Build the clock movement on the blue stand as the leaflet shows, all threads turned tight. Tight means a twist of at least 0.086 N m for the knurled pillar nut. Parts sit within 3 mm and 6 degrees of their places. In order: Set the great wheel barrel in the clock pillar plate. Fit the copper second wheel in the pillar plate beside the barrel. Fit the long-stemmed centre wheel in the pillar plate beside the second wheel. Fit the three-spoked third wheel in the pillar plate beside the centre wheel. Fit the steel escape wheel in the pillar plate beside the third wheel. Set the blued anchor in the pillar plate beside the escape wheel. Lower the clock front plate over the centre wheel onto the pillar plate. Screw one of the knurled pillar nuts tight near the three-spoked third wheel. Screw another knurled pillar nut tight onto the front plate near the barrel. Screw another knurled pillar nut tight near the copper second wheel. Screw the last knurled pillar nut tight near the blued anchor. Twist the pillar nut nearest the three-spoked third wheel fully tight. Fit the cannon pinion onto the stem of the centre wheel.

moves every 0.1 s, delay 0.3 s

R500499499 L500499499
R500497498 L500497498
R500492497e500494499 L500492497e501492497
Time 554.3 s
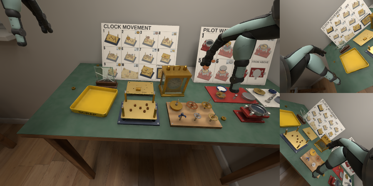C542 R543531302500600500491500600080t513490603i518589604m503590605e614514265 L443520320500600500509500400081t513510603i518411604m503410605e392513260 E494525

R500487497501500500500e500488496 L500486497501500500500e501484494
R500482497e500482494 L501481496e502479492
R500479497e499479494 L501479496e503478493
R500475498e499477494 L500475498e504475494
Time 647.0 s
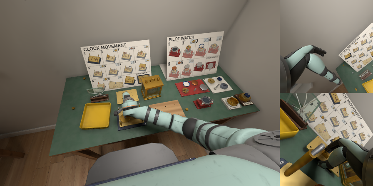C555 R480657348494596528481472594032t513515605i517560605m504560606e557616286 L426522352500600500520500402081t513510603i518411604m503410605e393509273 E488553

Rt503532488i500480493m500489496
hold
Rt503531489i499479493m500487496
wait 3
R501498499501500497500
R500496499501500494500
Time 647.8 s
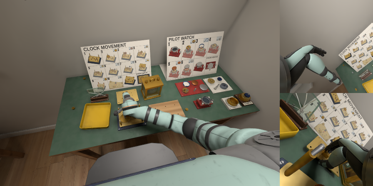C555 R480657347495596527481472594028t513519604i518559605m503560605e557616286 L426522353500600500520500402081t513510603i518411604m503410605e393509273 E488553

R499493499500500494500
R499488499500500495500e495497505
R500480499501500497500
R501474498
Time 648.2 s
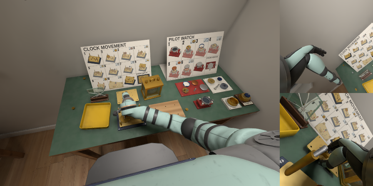C555 R480657347500596527479474594028t513519604i517559605m503560605e555616286 L426522352500600500520500402081t513510603i518411604m503410605e393509273 E488553

R502464495
R502458491
R503459484e498503494
R505463477e498505490
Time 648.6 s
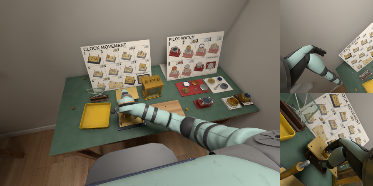C555 R480650347504596527478475594028t513519604i517559605m503560606e554615287 L426522352500600500520500402081t513510603i518411604m503410605e393509273 E488553

R507471468e499509482
R508480462
R508489458
R508496457
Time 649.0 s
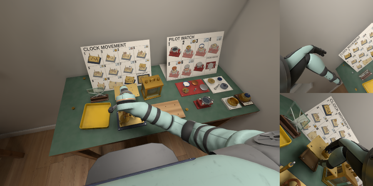C555 R481634341504596527478475594028t513519604i517559605m503560606e553617283 L426522352500600500520500402081t513510603i518411604m503410605e393509273 E488553

R508499459e507509474
R508501463
R506503470
R505504477
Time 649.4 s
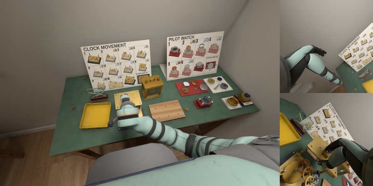C555 R485629322504596527478474594028t513519604i517559605m503560606e554622271 L426522352500600500520500402081t513510603i518411604m503410605e393509273 E488553

R503505486
R502505493
R501503496
R501501498
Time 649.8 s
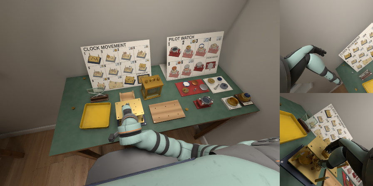C555 R487632310504596527478474594028t513519604i517559605m503560606e557625262 L426522353500600500520500402081t513510603i518411604m503410605e393509273 E488553

hold
hold
hold
hold
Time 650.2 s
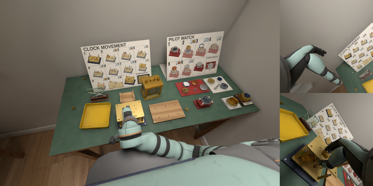C555 R487634309504596527478474594028t513519604i517559605m503560606e559625261 L426522353500600500520500402081t513510603i518411604m503410605e393509273 E488553

hold
R501499499
R501501499501500500500
R501502500
R502502500
R502502499501501500500
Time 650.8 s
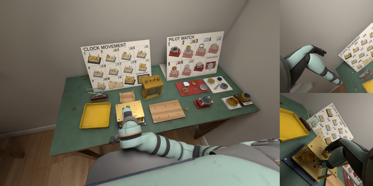C555 R487634309504596527478475594028t513519604i517559605m503560606e559625261 L426522353500600500520500402081t513510603i518411604m503410605e393509273 E488553

R501503499e502499504
R501503499
R501503499
R501503498
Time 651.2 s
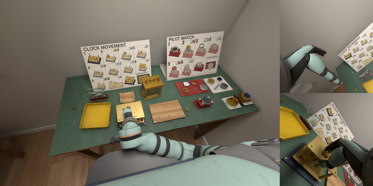C555 R487636310504596527479474594028t513519604i517559605m503560606e560625261 L426522353500600500520500402081t513510603i518411604m503410605e393509273 E488553

R500504499t502531488m501488495
R500502499
R501501499
R501500499
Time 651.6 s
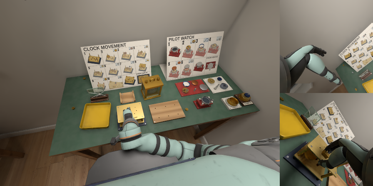C555 R487639310504596527479474594028t513518604i517559605m503559606e561625263 L426522353500600500520500402081t513510603i518411604m503410605e393509273 E488553

hold
hold
R501499499t501524492i500484495m501491496
Rt500509498i500495499m500497499
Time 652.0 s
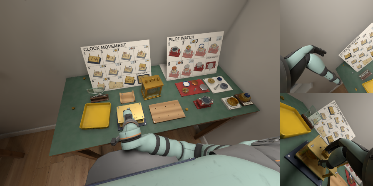C555 R487641310504596527479474594028t513519604i517559605m503559606e561625263 L426522353500600500520500402081t513510603i518411604m503410605e393509273 E488553

Rt500499500i500501500m500501500
R500499499500500500500t500499500i500501500
Rt500499500i500502500m500502500
Rt500498500i500502500m500502500
Rt500494500i500506500m500505500
Rt500495500i500505500
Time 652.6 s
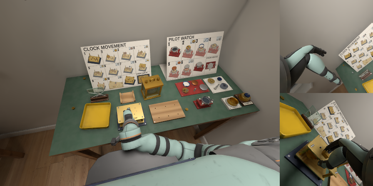C555 R487641310504596528479474594032t513516605i518561605m503561606e561625263 L426522353500600500520500402081t513510603i518411604m503410605e393509273 E488553

Rt500498500i500502500
Rt500501500m500500499
R501497499
R501489499
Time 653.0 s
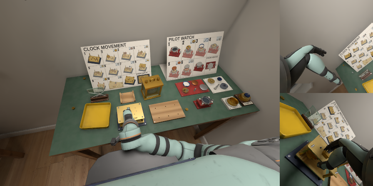C555 R487641310504596528479474594041t513512605i518565605m503565606e561625263 L426522353500600500520500402081t513510603i518411604m503410605e393509274 E488553

R501481499499500500500
R502476500496500501500
R505475502491500501500e486501495
R509479503487500502500
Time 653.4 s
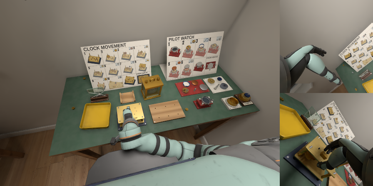C555 R487638310504596527479474594040t513513605i518565605m503565605e561625262 L426522353500600500520500402081t513510603i518411604m503410605e393509273 E488553

R513484505485499502500
R516490505487499501500
R515494504491500501500
R510497502495500501500
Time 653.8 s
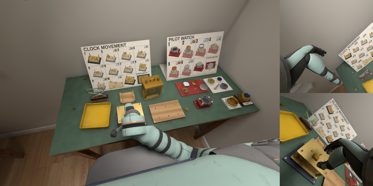C555 R490629311501599512479489597040t513513605i518565605m503565605e555625259 L426522353500600500520500402081t513510603i518411604m503410605e393509274 E488553

hold
hold
hold
Ri500501500
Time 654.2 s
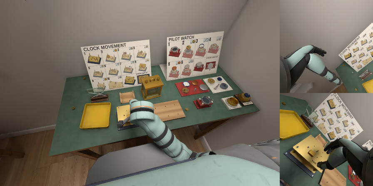C555 R494627312500600500478500598040t513513605i518565605m503565605e551625256 L426522353500600500520500402081t513510603i518411604m503410605e393509273 E488553

Rt500495501i499507501m500492497
Rt500486501i497516501m501479484
Rt500480499i496520499m501473467
Rt500482498i496516498m501481463
Rm500492474
Ri499504499m501499489
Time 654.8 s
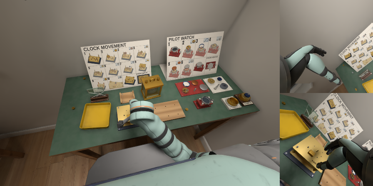C555 R494627312500600500478500598044t513508606i517573607m504556601e551625256 L426522353500600500520500402081t513510603i518411604m503410605e393509273 E488553

Rm501499496
hold
hold
hold
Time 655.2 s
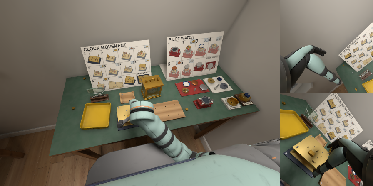C555 R494627312500600500478500598059t513490604i513587604m505537564e551625256 L426522353500600500520500402081t513510603i518411604m503410605e393509273 E488553

R511499502i500496501
R523500505500499500500t500506501i500489498e519501504
R534500508500498500500t500509499i500484490e539500514
R543501510500496500500t500512494i500486486e553496518
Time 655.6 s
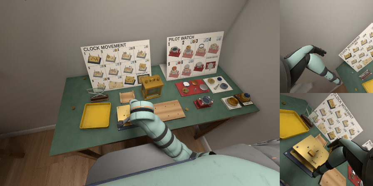C555 R495627312500600500478500598060t513490603i513589604m505536563e551625256 L426522353500600500520500402081t513510603i518411604m503410605e393509273 E488553

R549502512500494500500t500513488i500490489e558491511
R552502513500494500500t500511487i501490495e558487503
R552502513500494500500t501511491i501490499e559482499
R551502512500493500500t500511496i500495500
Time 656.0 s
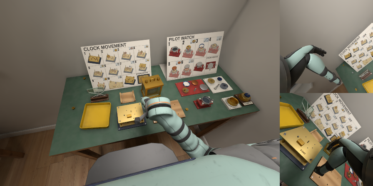C555 R511628316500600500474500597039t513501601i513570594m506536563e567625260 L426522353500600500520500402081t513510603i518411604m503410605e393509273 E488553

R551501512500493499500t500507499i499500500
R551502513500493499500t500504499i501494498m500500499
R551502513500493500500t500498500i500498500m499500500
R551502513500494500500t500501500
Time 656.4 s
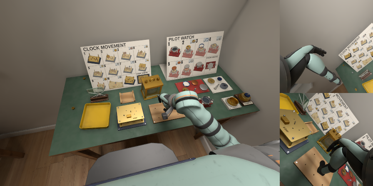C555 R533629322500600500464500593021t513515591i514561591m506536563e592617259 L426522353500600500520500402081t513510603i518411604m503410605e393509273 E488553

R551504513501494500500t501502500e528475483
R550508512501494500500t500501500i500498500e520479484
R545516511500495500500t500507498i501492497m501500498e513486486
R538524509500496499500t500502500i500498500m501500500e504495490
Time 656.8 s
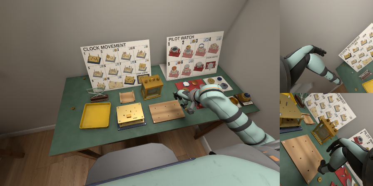C555 R555631328500600499454500589019t513516591i514559591m505536562e612604254 L426522353500600500520500402081t513510603i518411604m503410605e392509273 E488553

R526529506i499502501
R513531502i499505502
R504528500
R500522499t500499500i500501500
